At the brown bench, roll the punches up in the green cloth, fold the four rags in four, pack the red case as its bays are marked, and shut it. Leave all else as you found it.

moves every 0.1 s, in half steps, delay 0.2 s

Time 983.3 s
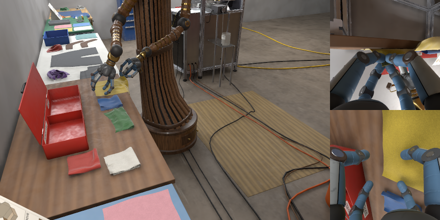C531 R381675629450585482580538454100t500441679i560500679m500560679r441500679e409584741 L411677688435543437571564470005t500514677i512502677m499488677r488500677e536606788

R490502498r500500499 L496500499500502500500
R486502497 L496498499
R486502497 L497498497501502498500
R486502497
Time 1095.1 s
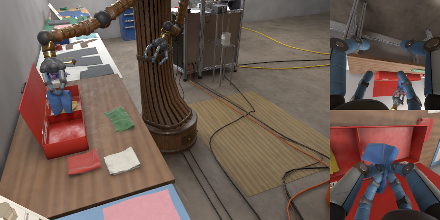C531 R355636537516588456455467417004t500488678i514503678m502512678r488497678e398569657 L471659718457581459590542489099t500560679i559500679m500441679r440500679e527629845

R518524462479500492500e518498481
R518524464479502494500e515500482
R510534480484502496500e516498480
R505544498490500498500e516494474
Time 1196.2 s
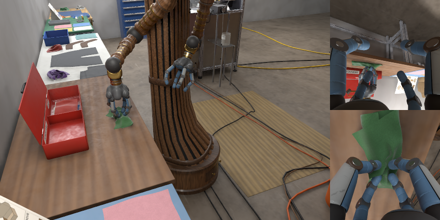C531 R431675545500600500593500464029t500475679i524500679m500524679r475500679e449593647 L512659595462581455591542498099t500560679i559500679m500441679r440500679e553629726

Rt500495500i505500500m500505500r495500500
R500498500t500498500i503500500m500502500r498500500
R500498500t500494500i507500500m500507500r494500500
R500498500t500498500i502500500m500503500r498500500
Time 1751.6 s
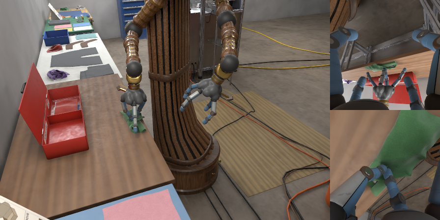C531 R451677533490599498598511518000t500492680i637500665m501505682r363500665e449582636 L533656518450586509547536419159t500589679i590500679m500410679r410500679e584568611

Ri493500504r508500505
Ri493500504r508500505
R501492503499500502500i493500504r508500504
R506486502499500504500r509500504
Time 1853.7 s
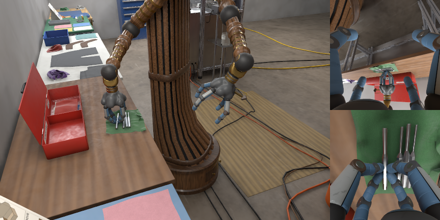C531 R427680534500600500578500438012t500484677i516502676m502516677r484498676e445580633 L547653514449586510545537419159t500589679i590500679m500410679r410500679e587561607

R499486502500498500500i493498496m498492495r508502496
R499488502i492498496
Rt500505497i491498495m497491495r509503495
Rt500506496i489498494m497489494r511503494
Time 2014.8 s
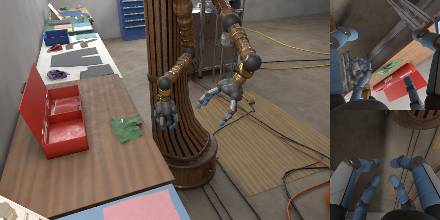C531 R495707556500600501593500464040t500471679i530500679m500530679r471500678e535623652 L552652501443581486528503404159t500589679i590500679m500410679r410500679e590571615

B467532497
B476524497
B487513498
B494506499
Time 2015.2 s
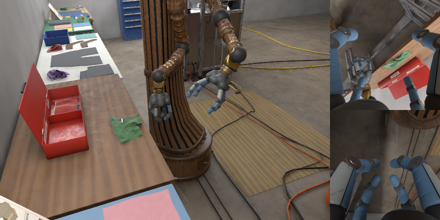C531 R485707582500600500593499463040t500471679i530500679m500530679r471500678e527623674 L542650527443581486527502404159t500589679i590500679m500410679r410500679e581570636

B491509499
B480519496
B470530494
B463538493
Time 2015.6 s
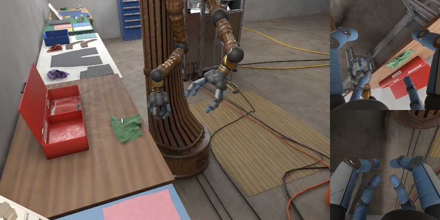C531 R484708586500600501593500463040t500471679i530500679m500530679r471500678e525623680 L541652530443581487526503404159t500589679i590500679m500410679r410500679e579569642

B460541493
B462538493
B469531494
B479521495
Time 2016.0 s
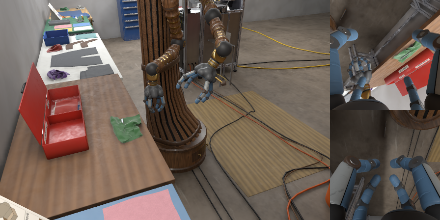C531 R474706611500600500592499461040t500471679i530500679m500530679r471500678e519623701 L530650554443581487524502403159t500589679i590500679m500410679r410500679e573572662

B490510498
hold
hold
hold
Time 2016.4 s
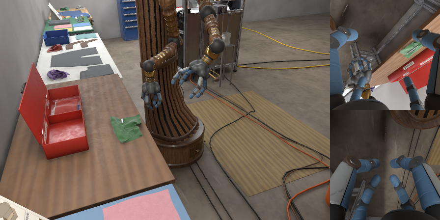C531 R470707621500600499591499460040t500471679i530500679m500530679r471500678e515623714 L525650565443581488523502403159t500589679i590500679m500410679r410500679e567569674

hold
hold
hold
hold
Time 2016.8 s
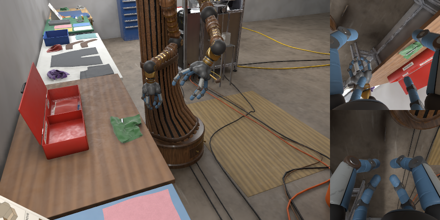C531 R471707620500600500591500460040t500471679i530500679m500530679r471500678e515623714 L526651563442581488523503403159t500589679i590500679m500410679r410500679e568570673

hold
hold
R501540498
R501578496500502500500
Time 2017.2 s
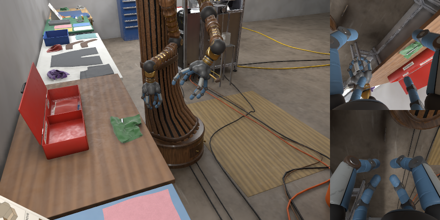C531 R470707621500600500591500460040t500471679i530500679m500530679r471500678e515623714 L526651564442581488523502403159t500589679i590500679m500410679r410500679e568570674

R501594496500504500500e494512476
R502592494e496512471
R504594495498504499500e492512471
R504592495e486512469
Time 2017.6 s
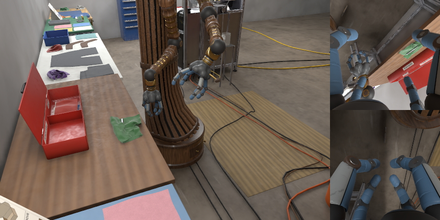C531 R471721620500600500591500458040t500471679i530500679m500530679r471500678e513625711 L525651563442581488523502403159t500589679i590500679m500410679r410500679e568570674

R503592497499502502500e485514465
R502590494499502502500e485514460
R502592494497504501500e482516457
R502592494e479516454
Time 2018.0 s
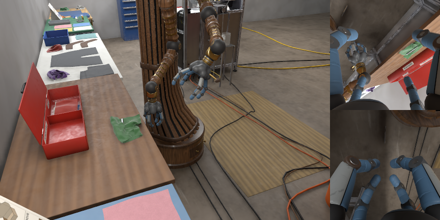C531 R472745618500600501590500456040t500471679i530500679m500530679r471500678e511628704 L525651563442581488523502403159t500589679i590500679m500410679r410500679e568570674

R502590494500502500500e475516448
R502590494500504500500e471514440
R502590494e469512435 L500498506
R502588494497502501500i499500500m500499500e467512428
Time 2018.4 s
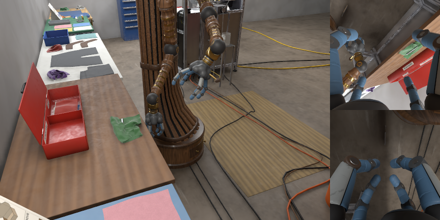C531 R472765616500600501589500454040t500471679i530500679m500530679r471500678e506631693 L526651563442581488523502403159t500589679i590500679m500410679r410500679e568571674

R502582494497502501500
R503576497500504500500
R503554499
R500522500
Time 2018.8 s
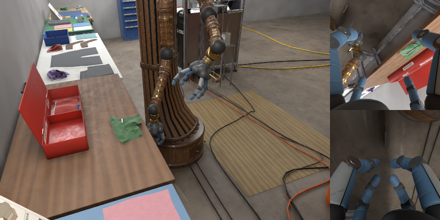C531 R473785615500600500588500452039t500471679i529500679m500529679r471500678e499633678 L526651563442581488523502403159t500589679i590500679m500410679r410500679e568571674

hold
hold
R501498503
R500500500 L498498506
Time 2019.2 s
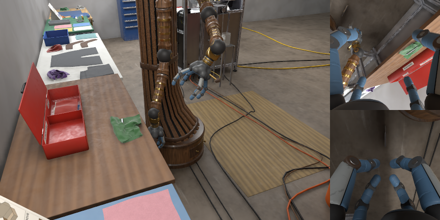C531 R473790614500600500588500452039t500471679i529500679m500529679r471500678e494634669 L526651563442581488523502403159t500589679i590500679m500410679r410500679e568571674

R500506500e500508496 L499504504e493498495
R499514502e501516498 L499512504e495508496
R499520502e500524500 L500520506e495516496
R500526500e499530497 L500524506e495522496
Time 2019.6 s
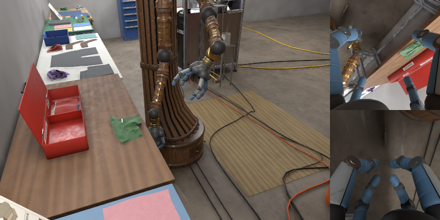C531 R473792614500600500588500452039t500471679i529500679m500529679r471500678e494634669 L526652563442581488523502403159t500589679i590500679m500410679r410500679e568571674

R499534502e499538497 L500534506e495530496
R499542502e496542494 L498540506e493532495
R499548502e492542486 L498546506e490528492
R500550500e491540479 L499548504e486524491
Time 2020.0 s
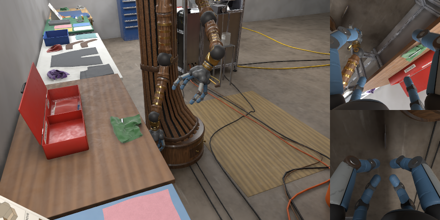C531 R473797614500600500588500452039t500471679i529500679m500529679r471500678e494641669 L526658563442581488523502403159t500589679i590500679m500410679r410500679e568577674

R500544500e495540490 L500542504e490528492
R501540503e498542495 L499538504e493532495
R499540502e500542496 L500538506e495534496
R499540502e500542496 L500538506e495534496
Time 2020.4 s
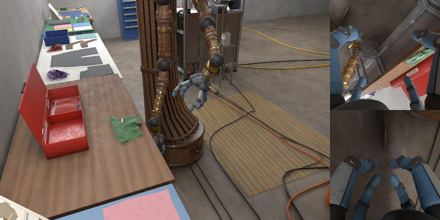C531 R473810614500600500588500452039t500471679i529500679m500529679r471500678e493650667 L526670563442581488523503403159t500589679i590500679m500410679r410500679e567585673

R499540502e497542497 L500540506e495534496
R500538500e498542499 L498538506e495536496
R500538500e499542497 L498538506e495536496
R499542502e498542493 L500540506e493532495
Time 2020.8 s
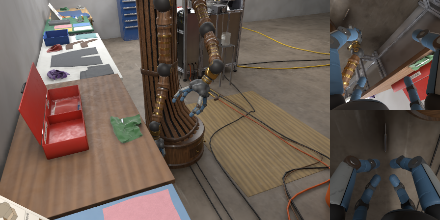C531 R473819614500600500588500452039t500471679i529500679m500529679r471500678e493659667 L526680563442581488523502403159t500589679i590500679m500410679r410500679e567594673

R499540502e500542496 L500538506e495534496
R500540500e498542495 L498538506e495534496
R500540500e497542497 L500538506e495534496
R499542502e498542495 L500540504e493534495
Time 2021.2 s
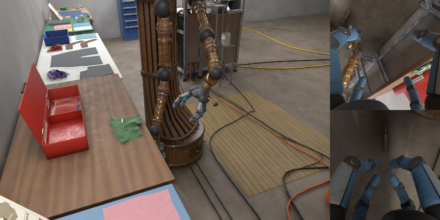C531 R473828614500600500588500452039t500471679i529500679m500529679r471500678e493669667 L525689563442581488523503403159t500589679i590500679m500410679r410500679e567604673

R499538502e501542498 L500538504e497538497
R500540500e498542495 L498538506e495536496
R500538500e499542497 L498538506e497536497
R500540500e499542497 L498538506e495536496
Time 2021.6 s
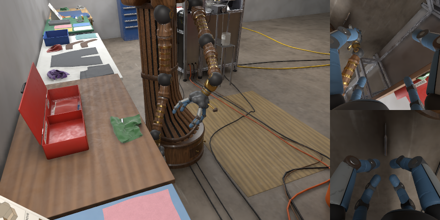C531 R473837614500600500588500452039t500471679i529500679m500529679r471500678e493678667 L526698563442581488523502403159t500589679i590500679m500410679r410500679e567613673

R499542502e497542497 L500538504e495536496
R499542502e497542497 L500540506e495536496
R500540500e499542497 L500540506e497536497
R500538500e501542498 L500538504e497538497
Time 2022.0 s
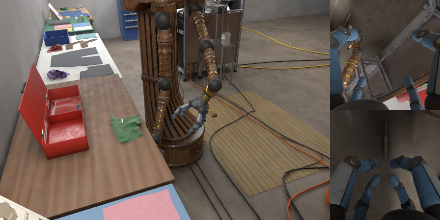C531 R473847614500600500588500452039t500471679i529500679m500529679r471500678e493687666 L526707563442581488523502403159t500589679i590500679m500410679r410500679e566622673

R500540500e499542497 L500538504e495536496
R499540502e499542497 L498540506e495536496
R500540500e499542497 L498538506e497536497
R500542500e498542495 L500540504e495536496
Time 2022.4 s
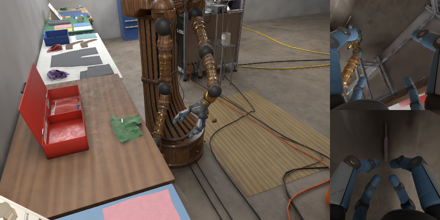C531 R473856614500600500588500452039t500471679i529500679m500529679r471500678e493697667 L526717563442581488523503403159t500589679i590500679m500410679r410500679e567632673

R500542500e498542495 L500540504e495536496
R499540502e501542498 L498538506e494538498
R499534502e502542505 L499534504e498540499
R500528500e506542513 L498528506e504544501
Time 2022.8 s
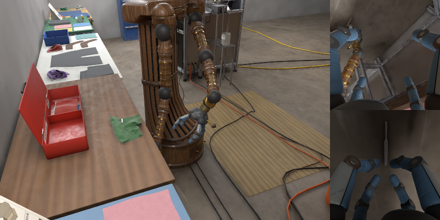C531 R473865614500600500588500452039t500471679i529500679m500529679r471500678e493706666 L526726563442581488523502403159t500589679i590500679m500410679r410500679e567641673

R502522501e505534510 L500520504e504534501
R499514502e501520503 L500512504e499516497
R500506500 L500504504
R500502500
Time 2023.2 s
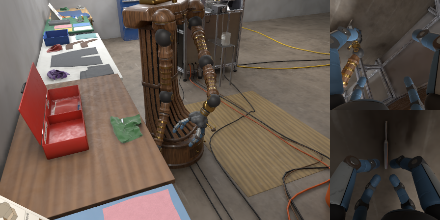C531 R473871614500600500588500452039t500471679i529500679m500529679r471500678e494715669 L526732563442581488523502403159t500589679i590500679m500410679r410500679e568651674

hold
hold
hold
R500506500e499508497 L499504504e495500496
R500520500e499522497 L499518504e495514496
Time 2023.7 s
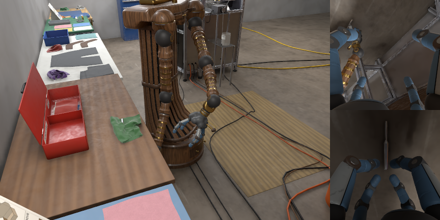C531 R473872614500600500588500452039t500471679i529500679m500529679r471500678e494715669 L526732564442581488523502403159t500589679i590500679m500410679r410500679e568652674

R500536500e497536497 L499536504e495530496
R500546500e495542490 L499546504e493534495
R500552500e492542482 L500550504e488530493
R500546500e494540487 L500546504e489530494
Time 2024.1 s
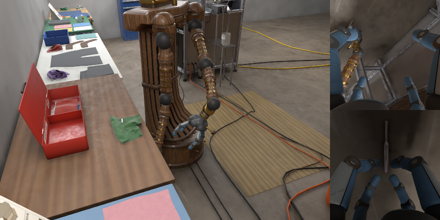C531 R473878614500600500588500452039t500471679i529500679m500529679r471500678e494720669 L525739564442581488523502403159t500589679i590500679m500410679r410500679e568656674

R501540503e498540495 L499540504e493532495
R500532500e504540508 L499530504e502538501
R500518500e509532516 L499514504e507536503
Re505514510 L500502504e504516501
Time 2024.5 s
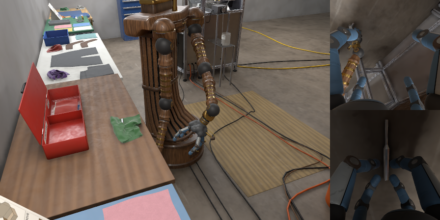C531 R473888614500600500588500452039t500471679i529500679m500529679r471500678e493729667 L526749564442581488523502403159t500589679i590500679m500410679r410500679e566664673

hold
hold
hold
R501504503
